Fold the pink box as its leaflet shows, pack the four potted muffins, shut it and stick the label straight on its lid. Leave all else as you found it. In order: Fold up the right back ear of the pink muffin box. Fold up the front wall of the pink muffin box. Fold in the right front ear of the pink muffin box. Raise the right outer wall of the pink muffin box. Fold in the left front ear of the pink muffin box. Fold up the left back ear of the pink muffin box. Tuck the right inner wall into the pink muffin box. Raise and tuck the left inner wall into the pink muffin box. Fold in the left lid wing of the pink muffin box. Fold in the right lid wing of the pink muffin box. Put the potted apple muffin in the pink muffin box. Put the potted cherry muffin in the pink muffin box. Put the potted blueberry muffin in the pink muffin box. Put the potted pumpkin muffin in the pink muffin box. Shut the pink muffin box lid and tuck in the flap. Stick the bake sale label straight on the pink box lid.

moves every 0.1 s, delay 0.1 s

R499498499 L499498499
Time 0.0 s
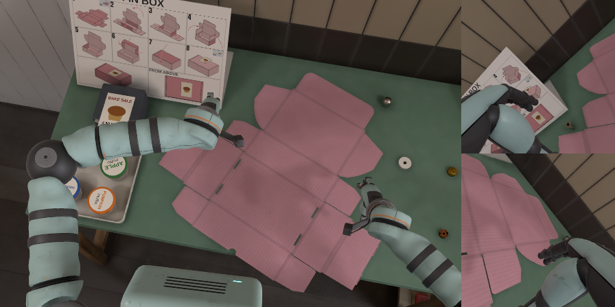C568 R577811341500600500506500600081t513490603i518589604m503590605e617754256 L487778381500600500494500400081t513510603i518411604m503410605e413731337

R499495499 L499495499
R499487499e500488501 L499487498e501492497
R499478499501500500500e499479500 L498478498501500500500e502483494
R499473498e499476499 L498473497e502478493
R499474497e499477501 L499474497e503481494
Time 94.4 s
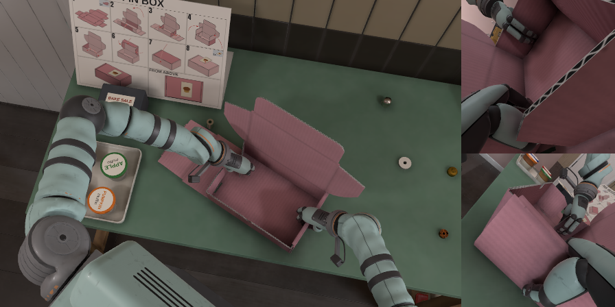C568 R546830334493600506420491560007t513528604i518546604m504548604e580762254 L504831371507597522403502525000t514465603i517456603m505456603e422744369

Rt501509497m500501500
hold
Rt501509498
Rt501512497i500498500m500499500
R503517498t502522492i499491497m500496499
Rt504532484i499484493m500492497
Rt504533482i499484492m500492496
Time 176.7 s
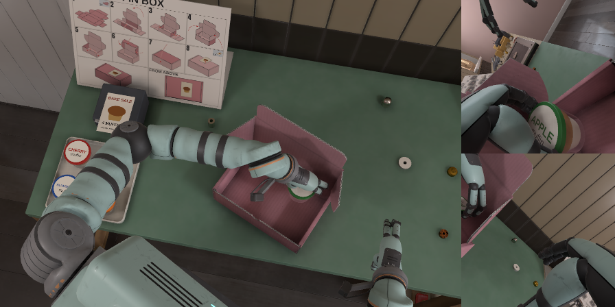C568 R578781310511594532532466588081t513489603i518590604m503589605e593725209 L540798349505598520403500525065t513500605i518423605m504422605e444760359

L502528506
L501531503
L499531501
L498527500
L498521500
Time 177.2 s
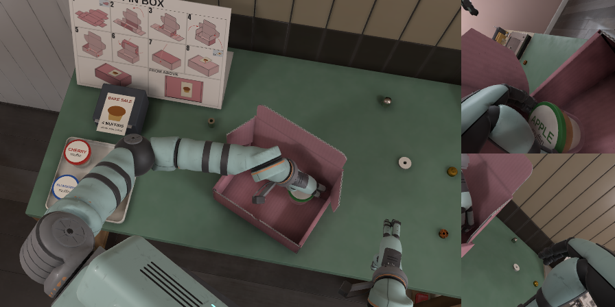C568 R578781310511594532532466588081t513489603i518590604m503589605e593725209 L541814351505598520403500525065t513500605i518423605m504422605e444768354

L499512499
L499506499e501501499
hold
hold
hold
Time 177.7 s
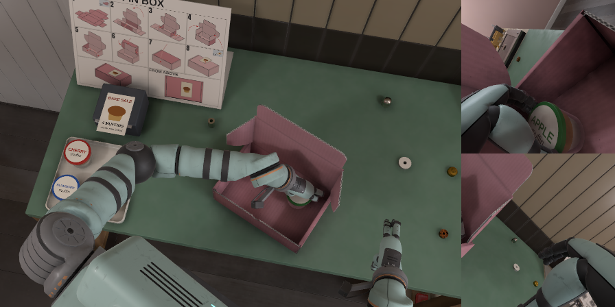C568 R578781310511594532532466588081t513489603i518590604m503589605e593725209 L541820351505598520403500525065t513500605i518423605m504422605e444770352

hold
Lt500494500i499504500m500502500
Lt500498500i500501500m500501500
Lt500501500i500499500m500499500
Lt500501500i500498500m500498500
Lt500502500i500498500m500498500
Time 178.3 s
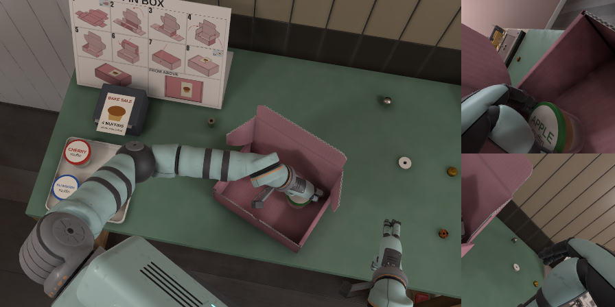C568 R578781310511594532532466588081t513489603i518590604m503589605e593725209 L541820351505598520403500525068t513502604i518421605m504421605e444769353

Lt500502500i500497500m500497500
Lt500505500i500494500m500494500
Lt500504500
hold
hold
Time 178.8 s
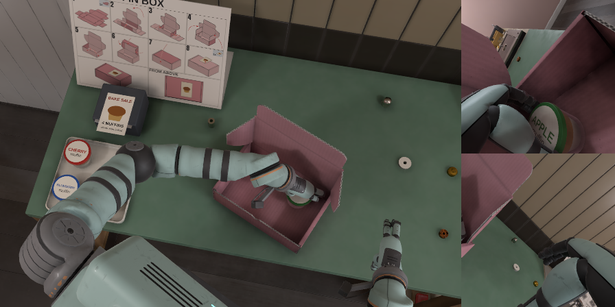C568 R578781310511594532532466588081t513489603i518590604m503589605e593725209 L541820351505598520403500525080t513507604i518415605m503415605e444769353

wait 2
L498488499t500502499i500498499m500498500
L496476498
L487469498i500498500
L476467500
L464477503
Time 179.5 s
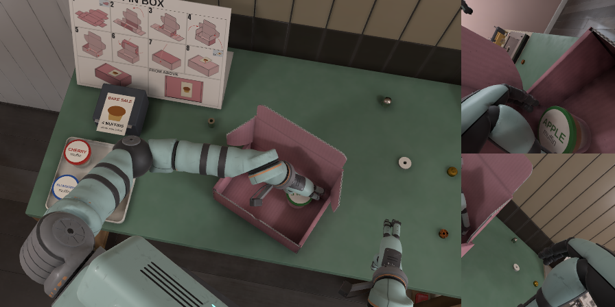C568 R578781310511594532532466588081t513489603i518590604m503589605e593725209 L537810350505598520403500524081t513508604i518412604m503413605e438765357

L453490506500500500500e457494511
L448496507e451495508
L448497507e450495504
L448498507e450493501
L448498508e450489498
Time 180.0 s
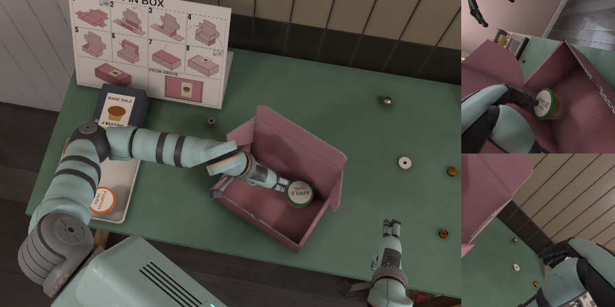C568 R578781310511594532532466588081t513489603i518590604m503589605e593725209 L512805354505598520403500524081t513509603i518412605m503413605e412762361

L449499511e451486496
L451498515e453482494
L453499519e456479492
L454499522e460476491
L453500521e462475489
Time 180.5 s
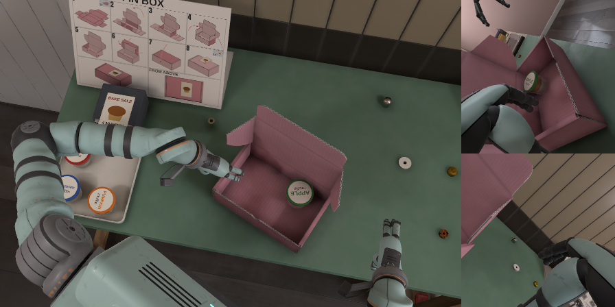C568 R578781310512594532532466588081t513489603i518590604m503589605e593725209 L488805361505598520403500524081t513509603i518412605m503413605e391754358

L452500518e464473487
L451500513e466470485
L451500509
L450500507
L449500506
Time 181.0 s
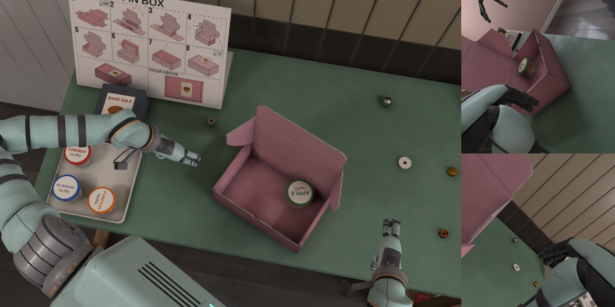C568 R578781310512594532532466588081t513489603i518590604m503589605e593725209 L458805370505598520403500525081t513509603i518412605m503413605e367735348

L450500506
L450500506
L449501506
L449501505
L450500505
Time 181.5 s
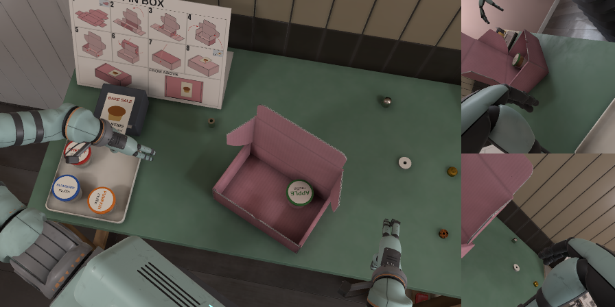C568 R578781310512594532532466588081t513489603i518590604m503589605e593725209 L433806374505598520403500524081t513509603i518412605m503413605e360720340

L450500505e491487484
L449500505e489496482
L450500505
L460500504
L472500502
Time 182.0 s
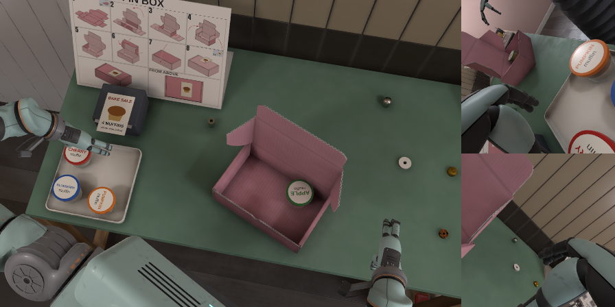C568 R578781310512594532532466588081t513489603i518590604m503589605e593725209 L403807378506598520403500524081t513509603i518412605m503413605e353715329

L485500500
hold
hold
hold
hold
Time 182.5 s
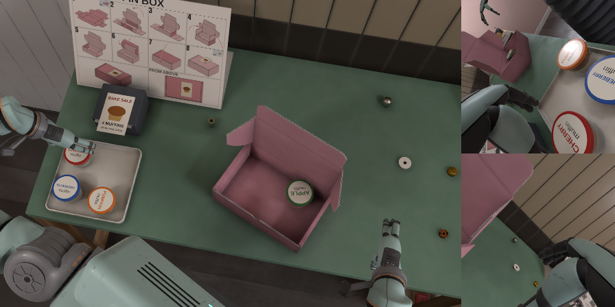C568 R578781310512594532532466588081t513489603i518590604m503589605e593725209 L398807378505598520403500524081t513509603i518412605m503413605e353716328

hold
L500498498
L501498498
hold
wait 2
L498513500
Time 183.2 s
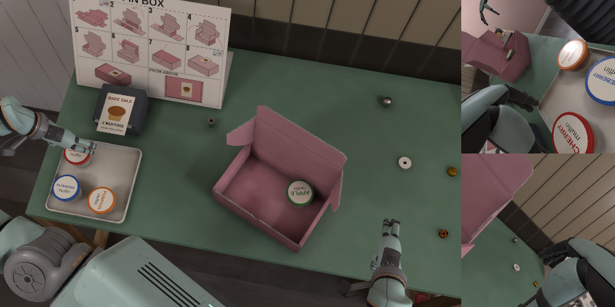C568 R578781310512594532532466588081t513489603i518590604m503589605e593725209 L398807378505598520403500524081t513509603i518412605m503413605e353716328

L497527500
L498528501
L499523500
L500512499
hold
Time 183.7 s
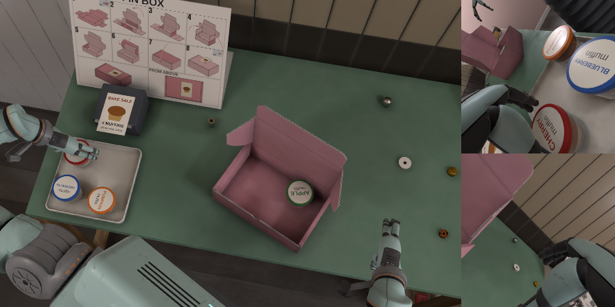C568 R578781310512594532532466588081t513489603i518590604m503589605e593725209 L397820379505598520403500524081t513509603i518412605m503413605e353727330

L500498498
hold
Lt500494501i500504500m500504500
Lt500488501i500509500m500509500
Lt500485501i500513500m500513500
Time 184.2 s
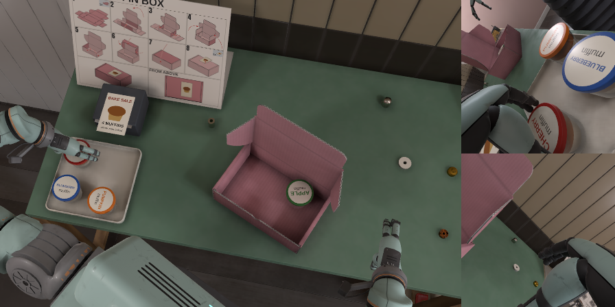C568 R578781310512594532532466588081t513489603i518590604m503589605e593725209 L397820378505598520403500524079t513506604i518415605m503415605e353727330

Lt500487500i500512500m500513500
Lt500499500i500502500m500505500
Lt500494501i500502501m500500501
Lt500489501i500505501m500501500
Lm500501500
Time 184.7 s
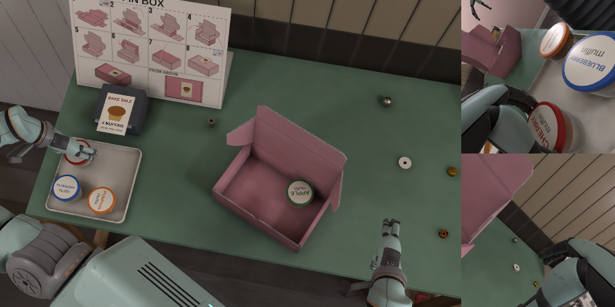C568 R578781310512594532532466588081t513489603i518590604m503589605e593725209 L397820379505598520403500524066t513500604i518422605m503422605e353727330

hold
Lt500491500m500503500
hold
hold
L500489499
L499478499
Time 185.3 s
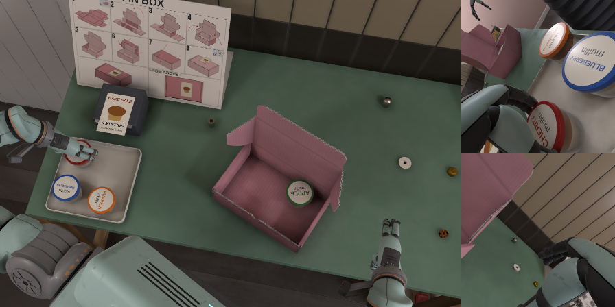C568 R578781310512594532532466588081t513489603i518590604m503589605e593725209 L397818379505598520403500524065t513499604i518422605m503421605e353725330

L499468499
L501460498e500468494
L507457497e495479486
L513459497e491494482
L526472496e494503490
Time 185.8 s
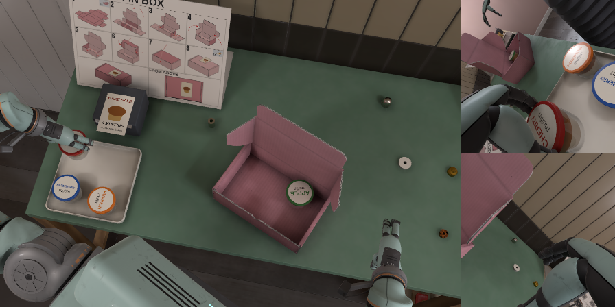C568 R578781310512594532532466588081t513489603i518590604m503589605e593725209 L400799378505598520403500525065t513499604i518422605m503421605e351713324

L539485494e500507502
L547492493e505506511
L549496493e512500521
L541498494e515492523
L531498495e517486522
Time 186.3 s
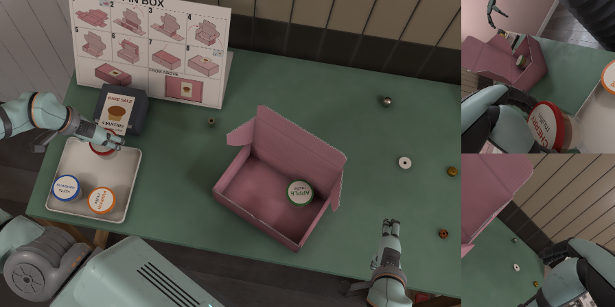C568 R578781310512594532532466588081t513489603i518590604m503589605e593725210 L424795375504598520403499524065t513499604i518422605m503421605e355713332

L526499494e519486521
L525498495e514494517
L527498495e507512513
L531497495
L535498495
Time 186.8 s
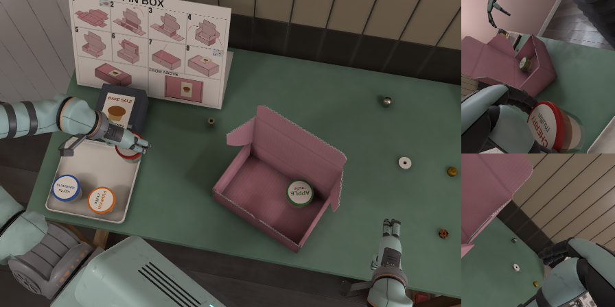C568 R578781310512594532532466588081t513489603i518590604m503589605e593725209 L439795373505598520403500524065t513499604i518422605m503421605e361714341

L541498494
L548497493
L551497493
L550497492
L549497489
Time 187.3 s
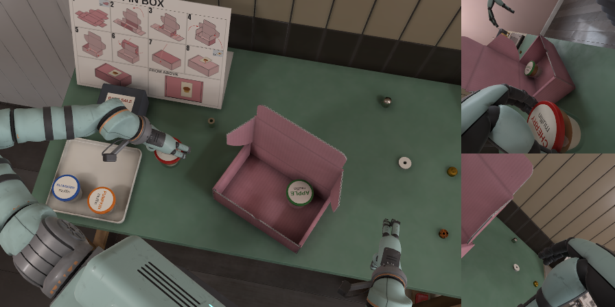C568 R578781310512594532532466588081t513489603i518590604m503589605e593725209 L462795370504598519403500524065t513499604i518422605m503421605e368732349

L548498486
L546498481
L544498476
L543498473
L542498473
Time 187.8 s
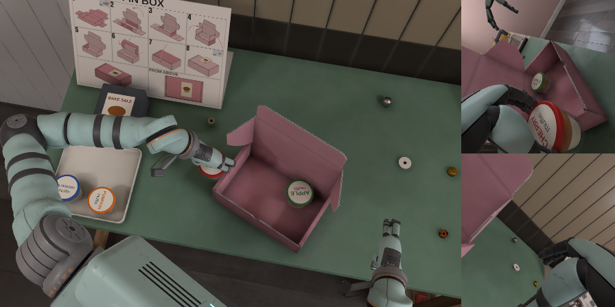C568 R578781310512594532532466588081t513489603i518590604m503589605e593725209 L491795358504598520403499524065t513499604i518422605m503421605e394752361

L542498473e546516508
L542499473e548513506
L542499474i499506501m501503500e549512502
L542499474e549511499
L542499474e549508495
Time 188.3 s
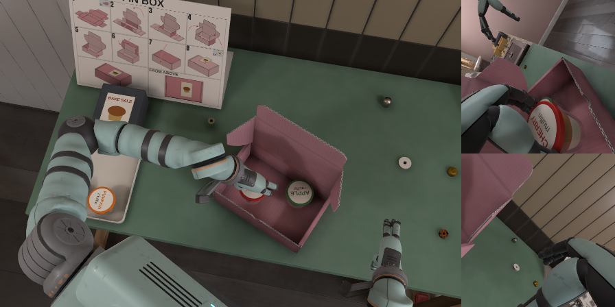C568 R578781310512594532532466588081t513489603i518590604m503589605e593725209 L515795344504598520403499524065t513499604i518421606m504421605e421760363

L540499475e546506493
L532498480
L521499486
L509498493
hold
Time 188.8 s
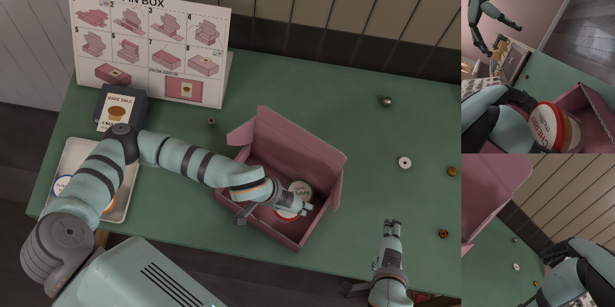C568 R578781310511594532532466588081t513489603i518590604m503589605e593725209 L531796335504598520403499524065t513499604i518421606m504421605e439761360

hold
hold
L499499500
hold
L499504500
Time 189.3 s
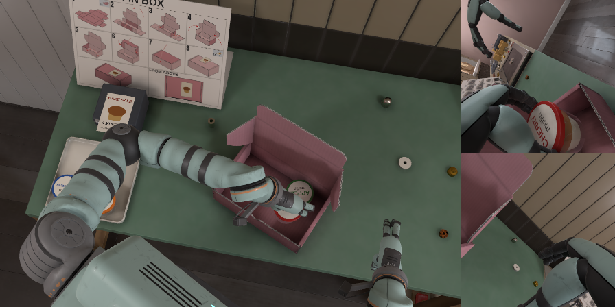C568 R578781310511594532532466588081t513489603i518590604m503589605e593725209 L530796335505598520403500524065t513499604i518421606m504421605e438762360

L499513499
L498525499
L498536500
L498539500e495519488
L499536499e496516489
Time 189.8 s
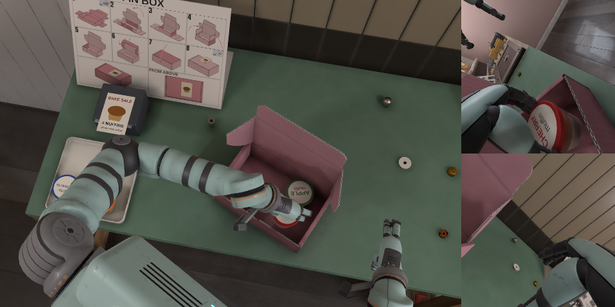C568 R578781310511594532532466588081t513489603i518590604m503589605e593725209 L530809335505598520403500524065t513499604i518421606m504421605e437768356

L499526500e497514489
L498514500e497511491
L498505499e499507494
hold
hold
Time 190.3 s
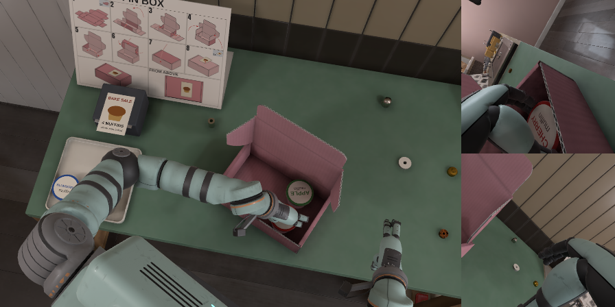C568 R578781310511594532532466588081t513489603i518590604m503589605e593725209 L530820335505598520403500524065t513499604i518421606m504421605e435775351

L499498500
hold
hold
L498498501
hold
Lt501491501i499506500m500503500
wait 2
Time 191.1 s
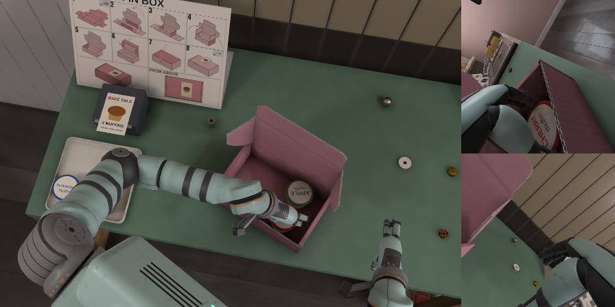C568 R578781310511594532532466588081t513489603i518590604m503589605e593725209 L530820335505598520403500524065t513499604i518422606m504421605e435775351

Lt501493500i500504500m500502500
Lt500498500i500501500m500501500
Lt500501500i500499500m500499500
Lt499501500i500499500m500498500
Lt499502500i500498500m500497500
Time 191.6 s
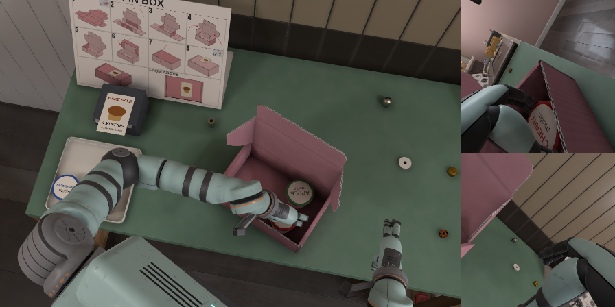C568 R578781310511594532532466588081t513489603i518590604m503589605e593725209 L530820335505598520403500524067t513500604i518421605m504421605e435775351

Lt500502500i500497500m500497500
Lt500506500i500495500m500495500
hold
hold
hold
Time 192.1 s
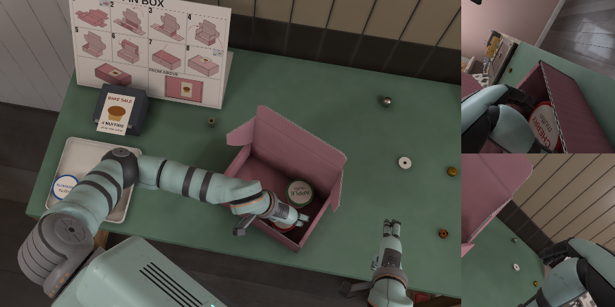C568 R578781310511594532532466588081t513489603i518590604m503589605e593725209 L530820335505598520403500524079t513507604i518415605m504415605e435775351

hold
hold
L498488499t500502500i500498500m500498500
L496476498
L489468502m500498500
L479467508
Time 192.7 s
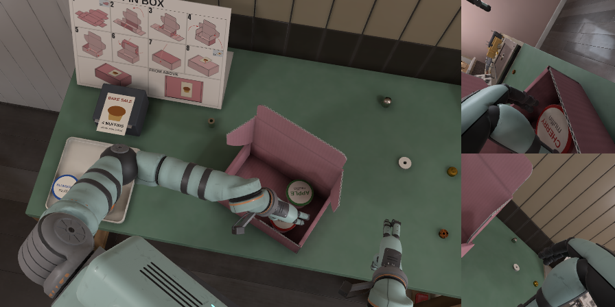C568 R578781310511594532532466588081t513489603i518590604m503589605e593725209 L529813335505598520403500524081t513509604i518413605m504413605e435773352

L468478517e470484516
L459490523
L455496527
L455498527
L456498527e454484502
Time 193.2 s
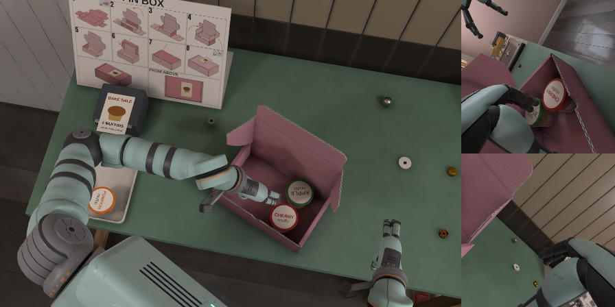C568 R578781310511594532532466588081t513489603i518590604m503589605e593725209 L507805348505598520403500525081t513509604i518413605m503413605e411765359

L457497527500498500500e455481500
L458498527500494500500e457482496
L457498527500491501500
L456498525500488501500e460490485
L455499521500487500500e460496478
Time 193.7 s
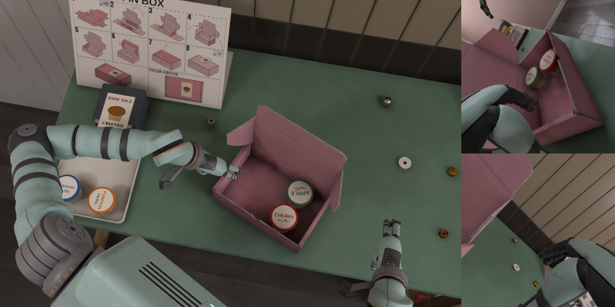C568 R578781310511594532532466588081t513489603i518590604m503589605e593725209 L486805361503598520401500514081t513509604i518413605m503412605e391757357

L452500513501489500500e459497473
L450500506501491501500e459496470
L450500500500493501500e460493467
L449500496500494500500e461489463
L449500495500495500500e463481463
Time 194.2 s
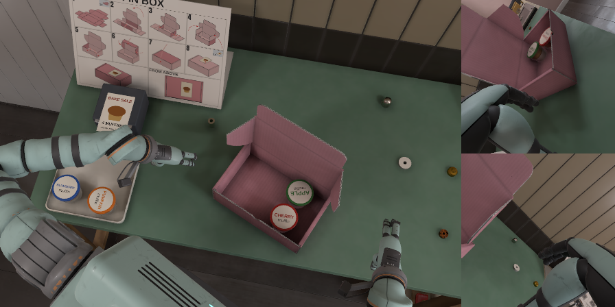C568 R578781310511594532532466588081t513489603i518590604m503589605e593725209 L456805366500598520400500495081t513509604i518413605m503412605e363752337

L449500495501495501500e467473466
L449500495501494501500e472468468
L450501495500495500500
L450500495500495500500
L449500494500494501500
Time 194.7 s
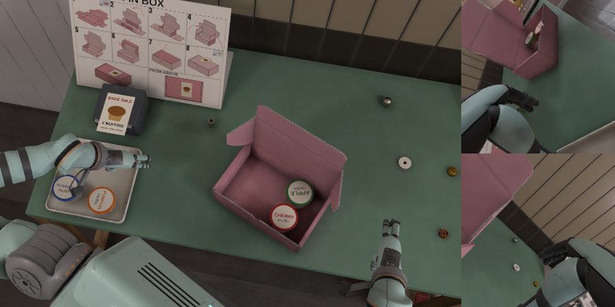C568 R578781310512594532532466588081t513489603i518590604m503589605e593725209 L428805363498598520401501486081t513509604i518413605m503412605e348735318

L449501492500494501500
Re500501500 L449501489500494500500e487493452
L450502486500493501500e491509441
L453502483500492501500e496517439
L462502484500493500500e500515449
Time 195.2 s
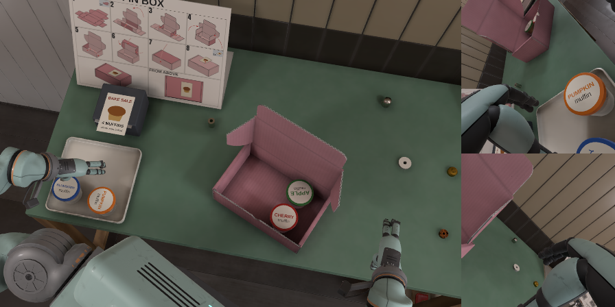C568 R578781310512594532532466588081t513489603i518590604m503589605e593725209 L403806358495598520403500475081t513509604i518413605m504412605e342732297

L473502488500495500500e503511464
L486501494e503507483
hold
hold
hold
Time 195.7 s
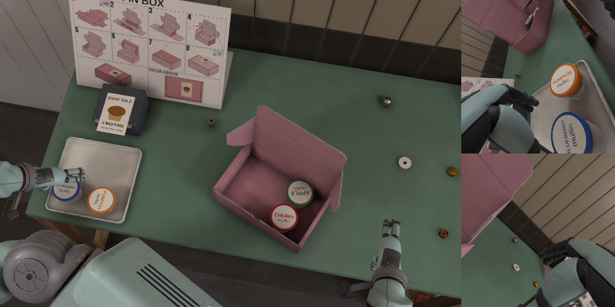C568 R578781310512594532532466588081t513489603i518590604m503589605e593725209 L393807354494598520405500470081t513509604i518413605m503412605e343736281

hold
hold
L501499499
hold
L501499499
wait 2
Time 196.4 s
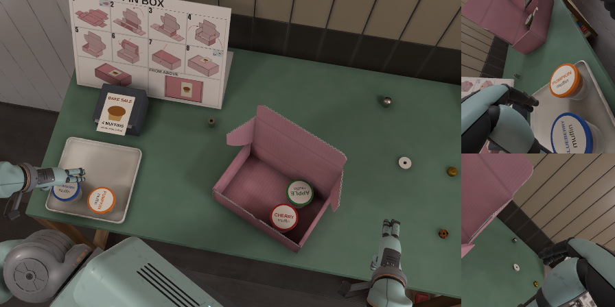C568 R578781310512594532532466588081t513489603i518590604m503589605e593725209 L394807354494598520405500470081t513509604i518413605m504412605e343737281

L498513500e504518495
L496526500e507528495
L497527500
L499522500
L500513499
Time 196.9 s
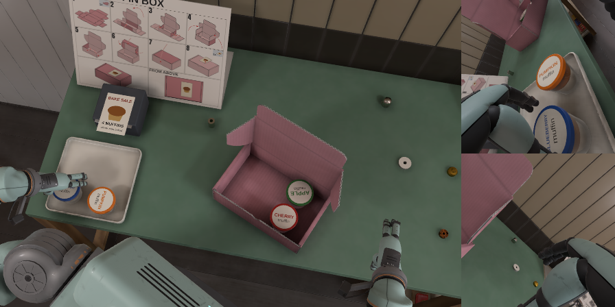C568 R578781310512594532532466588081t513489603i518590604m503589605e593725209 L393819354494598520405500470081t513509604i518413605m503412605e346747280

hold
hold
hold
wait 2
L499498501
hold
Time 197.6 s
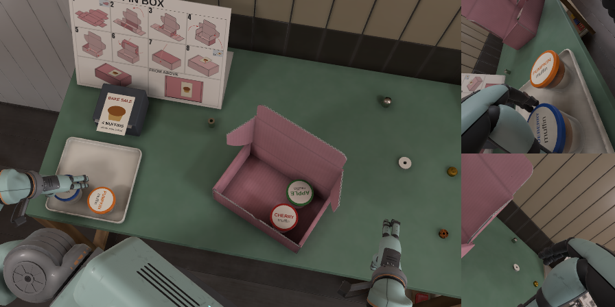C568 R578781310512594532532466588081t513489603i518590604m503589605e593725209 L393820354494598520405500470081t513509604i518413605m503412605e346747280

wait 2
Lt500492501i500505501m500505500
Lt500486501i500511501m500511500
Lt500486500i500511500m500512500
Lt500489500i500509499m500512500
Lt500499500i500498500m500499500
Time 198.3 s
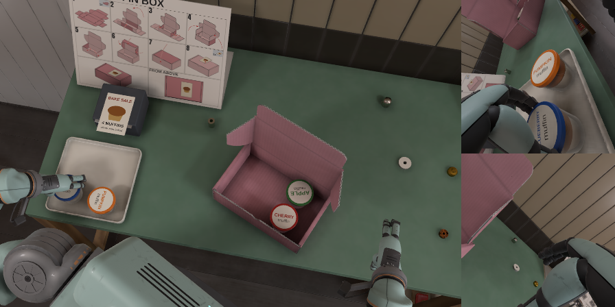C568 R578781310512594532532466588081t513489603i518590604m503589605e593725209 L393820354494598520405500470065t513499604i518422605m503422605e346747280

Lt500495501i500500501m500500499
Lt500490501i500502501m500501500
Lt500491501i500505501
Lm500504500
hold
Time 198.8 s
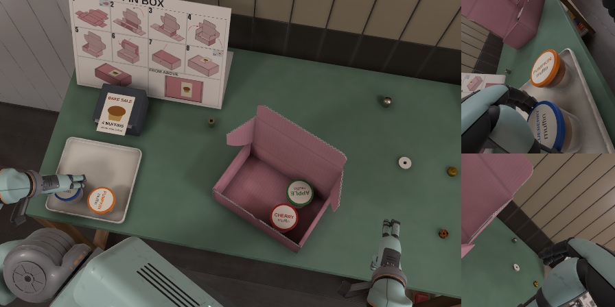C568 R578781310512594532532466588081t513489603i518590604m503589605e593725209 L393820354494598520405500470065t513498605i518420606m503420605e346747280

Li499505500
hold
hold
L500489499
L501478500
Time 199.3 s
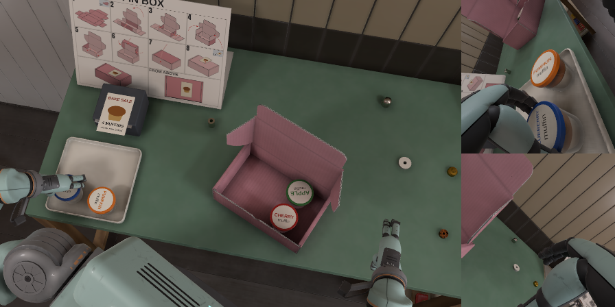C568 R578781310512594532532466588081t513489603i518590604m503589605e593725209 L393818354494598520405500470065t513499605i517421605m503421605e346746280

L508470506500502500500
L517464512500505500500
L528468519500507500500
L537475524500509500500
L543480523500509500500
